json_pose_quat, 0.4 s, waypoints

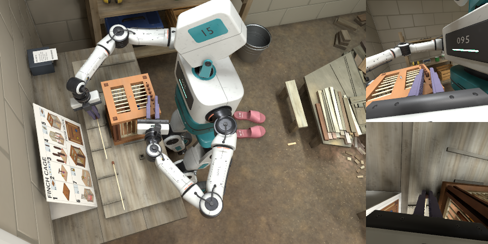R 527 -113 896, -20 7 -98, -98 1 21, 11. L 281 -7 1118, -27 -96 -7, -96 27 -1, 21. Base. Camera 542 706 2328, -26 -41 -87, -94 32 12
{"right": {"position": [0.527, -0.113, 0.896], "rotation": [0.048, 0.697, -0.709, -0.097], "gripper": 0.011}, "left": {"position": [0.281, -0.007, 1.118], "rotation": [0.541, 0.438, -0.585, 0.416], "gripper": 0.021}, "base": [0.000, 0.000, 0.000]}

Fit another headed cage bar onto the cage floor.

{"right": {"position": [0.527, -0.113, 0.906], "gripper": 0.000}, "left": {"position": [0.283, 0.000, 1.126], "rotation": [0.538, 0.441, -0.588, 0.413]}}
